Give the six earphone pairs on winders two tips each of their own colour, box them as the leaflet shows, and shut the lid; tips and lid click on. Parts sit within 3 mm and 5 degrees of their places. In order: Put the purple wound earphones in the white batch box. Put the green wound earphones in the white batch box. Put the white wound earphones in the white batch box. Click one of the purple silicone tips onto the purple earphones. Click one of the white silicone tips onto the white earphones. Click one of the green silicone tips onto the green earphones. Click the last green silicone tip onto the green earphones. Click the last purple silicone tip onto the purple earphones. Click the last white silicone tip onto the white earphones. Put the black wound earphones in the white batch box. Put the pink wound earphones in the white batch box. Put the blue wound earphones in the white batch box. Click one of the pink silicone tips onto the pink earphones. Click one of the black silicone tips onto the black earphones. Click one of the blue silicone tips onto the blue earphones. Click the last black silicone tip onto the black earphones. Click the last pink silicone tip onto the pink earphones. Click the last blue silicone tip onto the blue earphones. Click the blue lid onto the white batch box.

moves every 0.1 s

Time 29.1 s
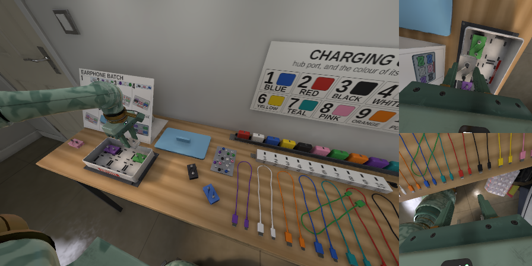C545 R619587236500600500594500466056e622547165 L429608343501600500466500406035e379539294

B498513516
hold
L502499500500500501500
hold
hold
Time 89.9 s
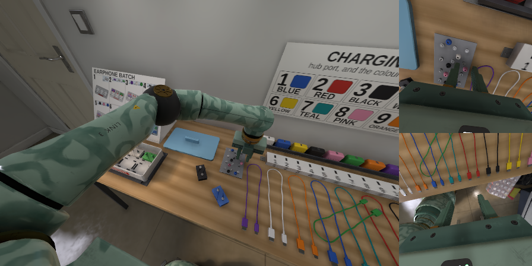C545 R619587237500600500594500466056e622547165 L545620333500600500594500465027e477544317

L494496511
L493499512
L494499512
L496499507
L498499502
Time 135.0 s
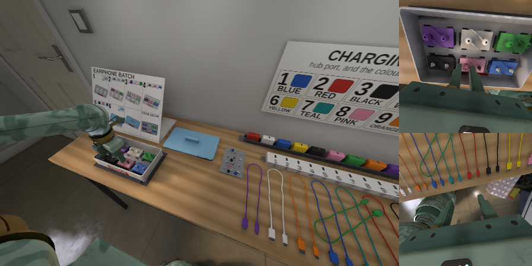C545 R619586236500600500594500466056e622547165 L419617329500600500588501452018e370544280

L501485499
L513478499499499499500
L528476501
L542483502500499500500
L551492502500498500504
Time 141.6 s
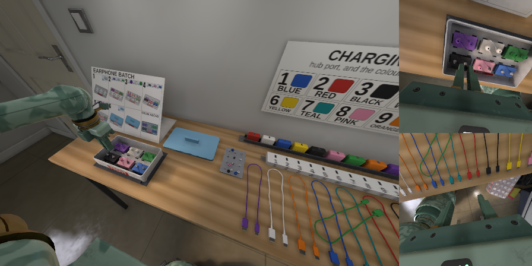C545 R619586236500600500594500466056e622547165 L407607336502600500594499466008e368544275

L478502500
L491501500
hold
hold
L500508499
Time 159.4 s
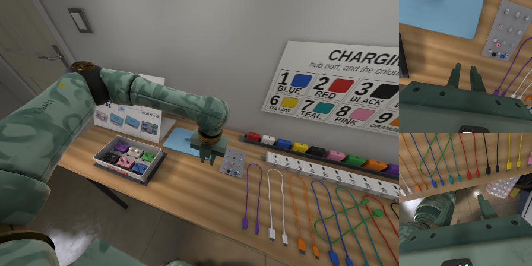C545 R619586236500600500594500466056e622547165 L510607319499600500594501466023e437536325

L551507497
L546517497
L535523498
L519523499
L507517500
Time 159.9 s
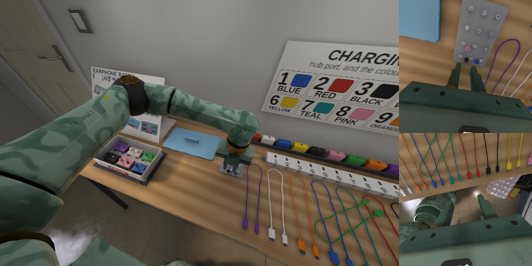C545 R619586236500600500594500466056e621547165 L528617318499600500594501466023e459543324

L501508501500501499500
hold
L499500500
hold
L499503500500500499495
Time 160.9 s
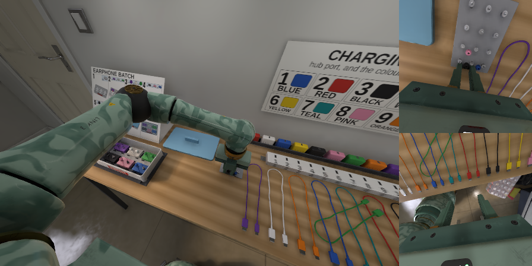C545 R619586236500600500594500466056e622547165 L528623318500600500594500465018e459548323

L500503500
hold
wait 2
L499499500500500500490
hold
hold
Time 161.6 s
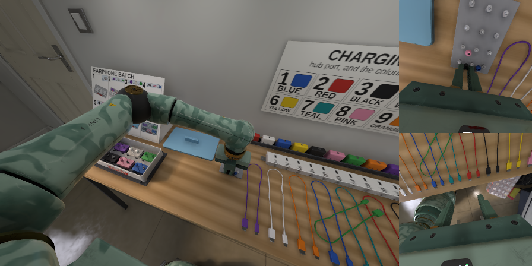C545 R619586236500600500594500466056e622547165 L528624319501600500594499465011e459549323

L500500499
L500500499500500500496
hold
L500494500500500500504
L500484500
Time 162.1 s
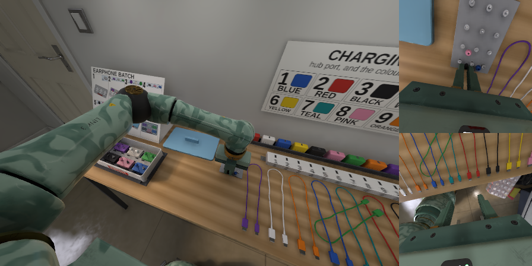C545 R619586236500600500594500466056e622547165 L528623318500600500594499465009e459548323

L494473500
L483463501
L469465503500500501500
L455477505
L447490506
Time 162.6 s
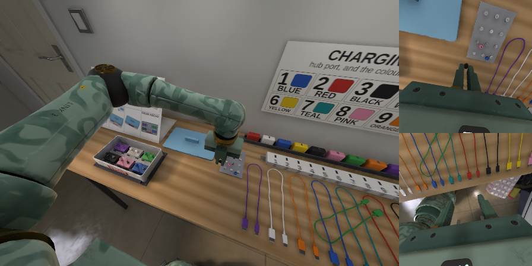C545 R619586236500600500594500466056e621547165 L515608320501600500594499465009e445537326

L444497506
L444499506
L444500505500499501500
L444500505
L444500506
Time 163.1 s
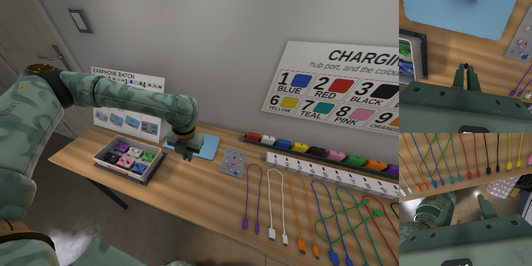C545 R619586236500600500594500466056e622547165 L485607323501600500594499466009e415536321

L443500506
L444501506
L443501506
L444500505
L444500505
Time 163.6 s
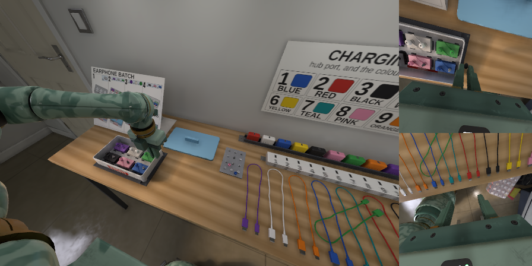C545 R619586236500600500594500466056e622547165 L455607326501600500594499466009e387539304

L443500506
L443500506
L443500505
L443500505
L446501505
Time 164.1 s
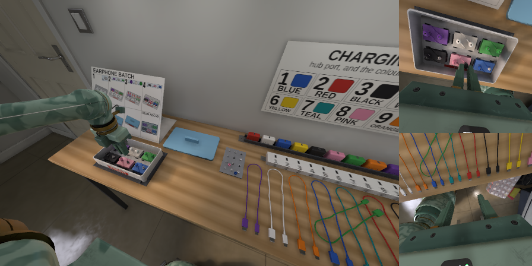C545 R619586236500600500594500466056e622547165 L424607330501600500594499466009e371542281

L453502505
L465503504
L479503502
L491501501500500501500
L498500500
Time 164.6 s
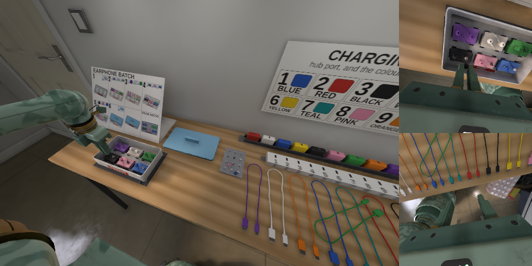C545 R619586236500600500594500466056e622547165 L408608331501600500594499466009e367543273

hold
hold
hold
L500508499
L501515499
L501515500
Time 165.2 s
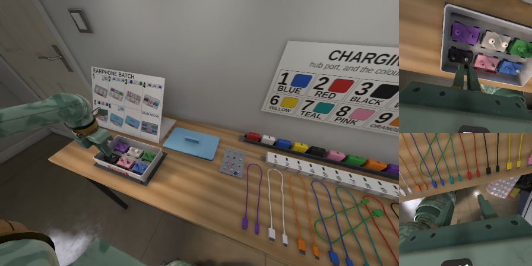C545 R619586236500600500594500466056e622547165 L408611331500600500594500466009e368543273

L500512500
L500508500
L501505500
L500504500
L500503500500500500490
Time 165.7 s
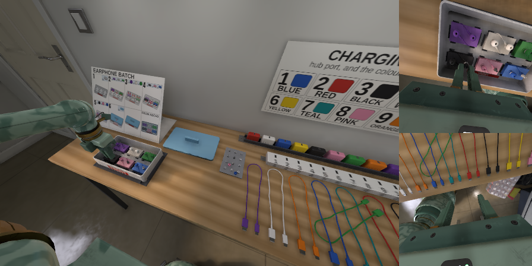C545 R619586236500600500594500466056e622547165 L408616331500600500594500466011e368543274

L500503500
L500504500
L500505500
L500505500
hold
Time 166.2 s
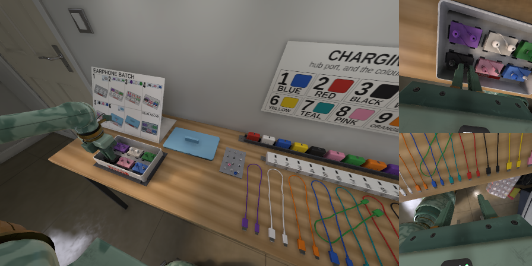C545 R619586236500600500594500466056e622547165 L408617332500600500594500466012e368544275

hold
L500500500
hold
hold
hold
L500500500500500500510
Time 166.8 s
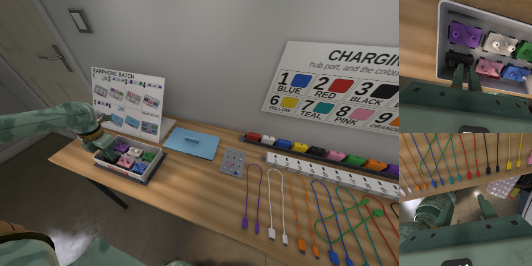C545 R619586236500600500594500466056e622547165 L408617332500600500594500466016e368544275

L500500500500500500506
hold
hold
L500497500
L500489499
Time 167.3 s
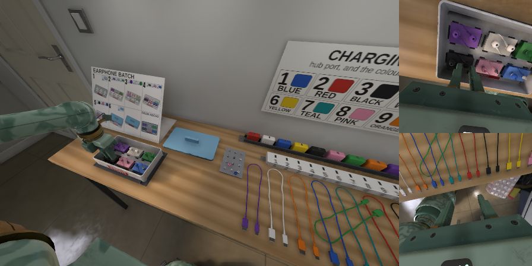C545 R619586236500600500594500466056e622547165 L408616332500600500594500466018e368543275

L506481499
L520476498500502500500
L535479497500503500500
L546487495500504500500
L551495495499504500505
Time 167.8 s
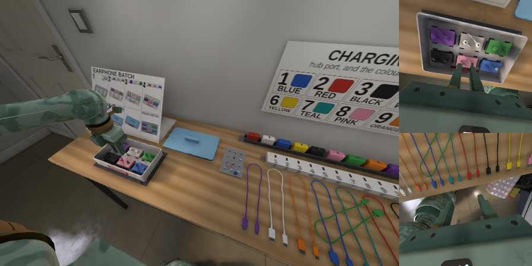C545 R619586236500600500594500466056e622547165 L425607330500600501592500461018e371542281

L553499495499504500500
L553500495500504500500
L554500494500504499500e529496539
L553500494500504499500
L553499495500504499500
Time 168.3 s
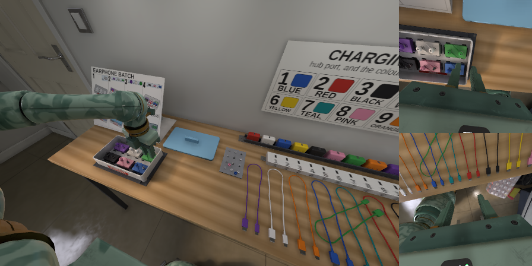C545 R619586236500600500594500466056e622547165 L455607327499600500589501454023e386541302

L554499495500504499500
L553500495500504499500
L553500495500504499500
L553499495500505499500
L553499495500505499500
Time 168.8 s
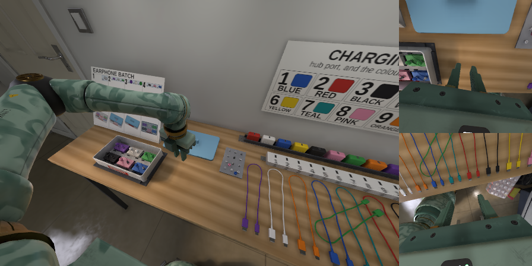C545 R619586236500600500594500466056e622547165 L484607324499600500585500447023e411540320

L553500495500504499500
L554500495500504499500
L553501495500504499500
L551505495501504499500
L547514496501504499500
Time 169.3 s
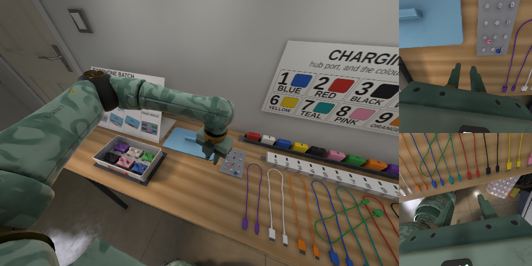C545 R619586236500600500594500466056e622547165 L513609321499600500581500441023e440541326

L537521497500504499500
L521523499
L508519500501501499500
L501510501501501499500
hold
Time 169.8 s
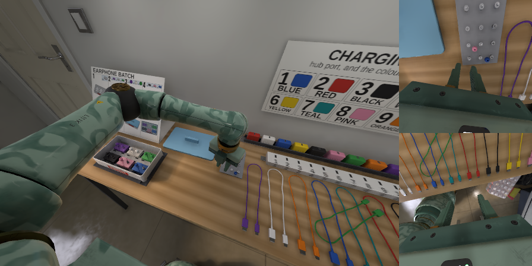C545 R619586236500600500594500466056e622547165 L522618321500600500578500438023e452548325

hold
hold
hold
L508499504
L516499509500499500500
L516500509500494500500
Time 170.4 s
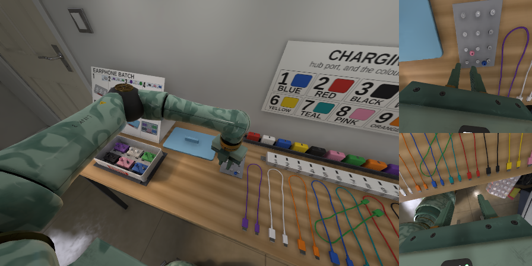C545 R619586236500600500594500466056e622547165 L525618323500600500579500438023e455548324

L512500506500487500500
L509499505500484500500
L507499504500484499500
L505499502500487499500
L502499502501491500500
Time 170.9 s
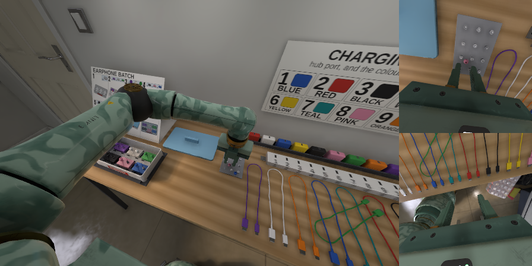C545 R619586236500600500594500466056e621547165 L530618326500600499592500461023e460547323

L501500501501495500500
hold
hold
hold
L499505499500500500496
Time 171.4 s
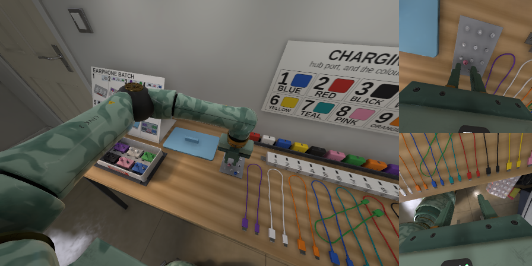C545 R619586236500600500594500466056e622547165 L530618326500600500594500465020e460547323

L499510499
L499511499
L500510499
L500508499
L500505500
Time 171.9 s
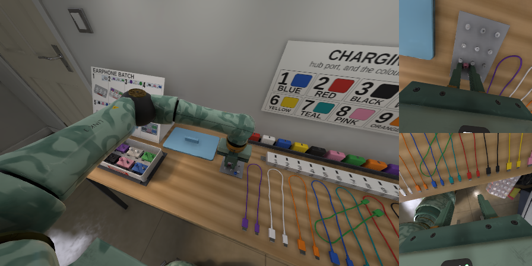C545 R619586236500600500594500466056e622547165 L530624326500600500594500465019e461550323

hold
hold
hold
L499499500500500500489
hold
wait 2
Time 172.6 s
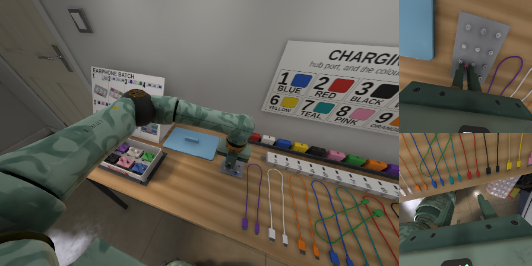C545 R619586236500600500594500466056e622547165 L530624326500600500594500465010e461551323

L500500500500500500496
hold
L500495499500500500504
L500485499
L494473500
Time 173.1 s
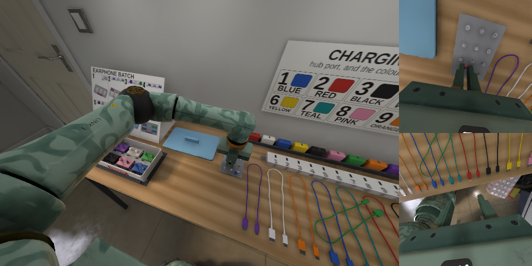C545 R619586236500600500594500466056e621547165 L530619326500600500594500465009e460549323

L485464500
L472466500
L458476500
L449488500
L445496499
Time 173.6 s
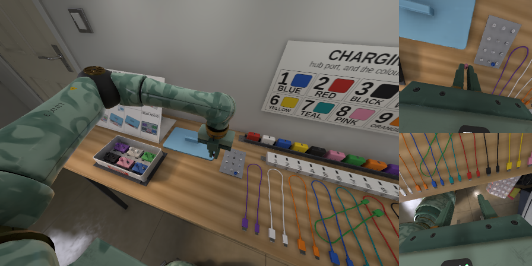C545 R619586236500600500594500466056e622547165 L510607326501600501594499465009e442538326

L445499499
L445499500
L445500499
L445501499499499501500
L445500500
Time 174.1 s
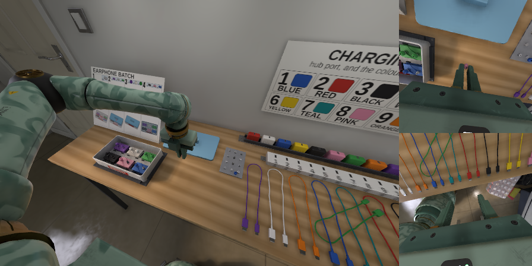C545 R619586236500600500594500466056e622547165 L480606326501600500594499466009e412538320

L445500500
L446500499
L445500499
L445500499
L444501499
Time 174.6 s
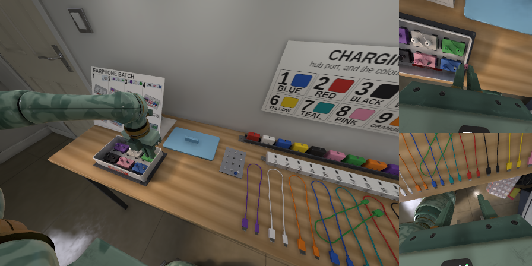C545 R619586236500600500594500466056e622547165 L450606325501600500594499466009e386540302

L445501499
L447500499
L454501499
L467502499
L480501499
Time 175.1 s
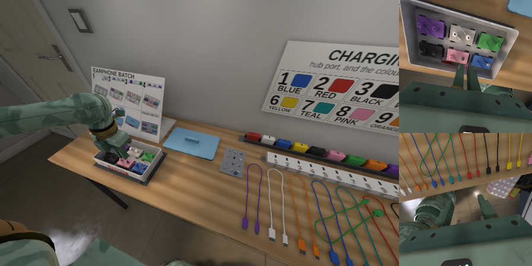C545 R619586236500600500594500466056e622547165 L427607325501600500594499466009e371542282

L491500500
hold
hold
hold
L500509499
L501518499
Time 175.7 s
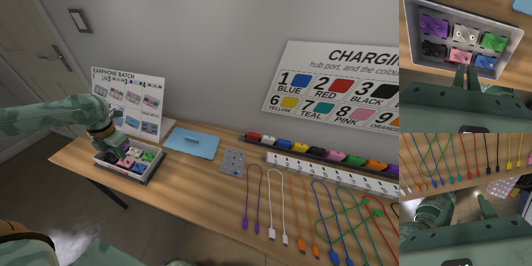C545 R619586236500600500594500466056e622547165 L426609325500600500594500466009e371543281

L501517500
L500512500
L500508500
L500506500
L500505500
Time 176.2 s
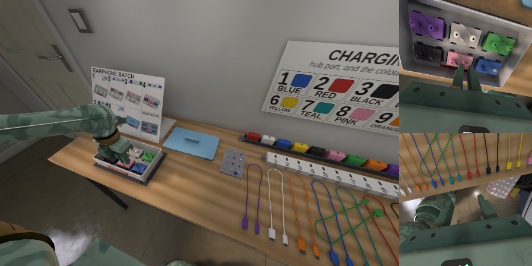C545 R619586236500600500594500466056e622547165 L426615325500600500594500466011e371543282

L500504500500500500490
L500504500
L500504500
L500504500
L500504500
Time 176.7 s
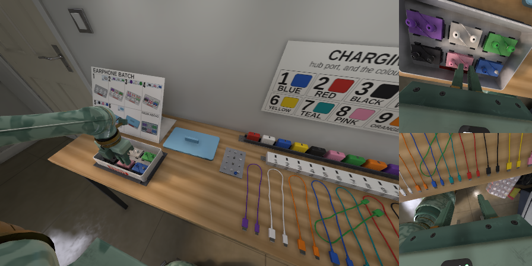C545 R619586236500600500594500466056e622547165 L426617325500600500594500466012e371544283

hold
hold
L500500500500500500500
hold
hold
hold
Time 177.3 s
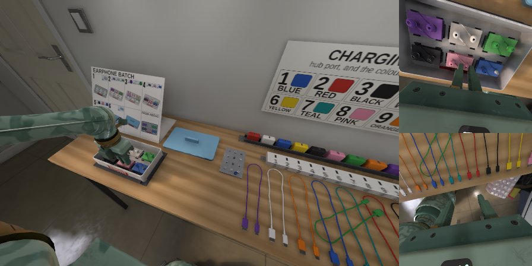C545 R619586236500600500594500466056e622547165 L426617325500600500594500466012e371544282

L500500500500500500510
L500500500500500500506
hold
L500500500
hold
L500494500
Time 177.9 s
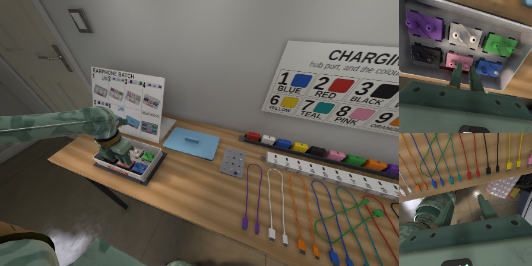C545 R619586236500600500594500466056e622547165 L426617325500600500594500466018e372544283

L500486499
L511479498
L525475497
L538482497
L547492496500500500505
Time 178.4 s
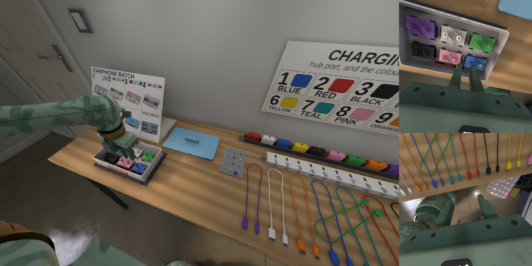C545 R619586236500600500594500466056e622547165 L436607324500600500594500466018e375542289

L551497496
L551499495
L552500495e538496539
L551500495e542494536
L551499495
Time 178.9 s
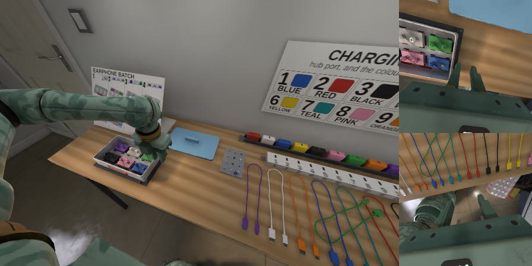C545 R619586236500600500594500466056e622547165 L465607322499600500594501466023e395541310

L552499495
L552500496
L551500496
L551499495
L552499495
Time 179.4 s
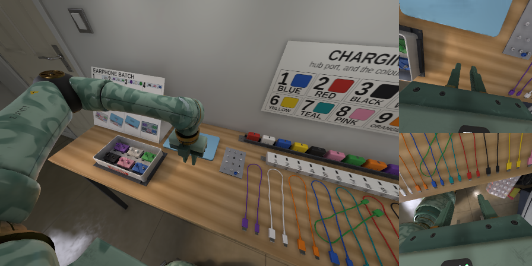C545 R619586236500600500594500466056e622547165 L493607320499600500594501466023e423539324

L552500495
L551500496
L551501496500501499500
L551503496
L547510496
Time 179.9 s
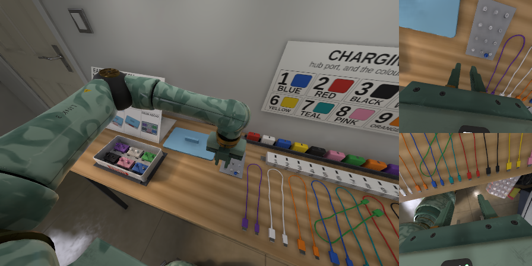C545 R619586236500600500594500466056e622547165 L522608317499600500594501465023e453540325

L540519497
L526523498
L512521500
L503513501
L500505501
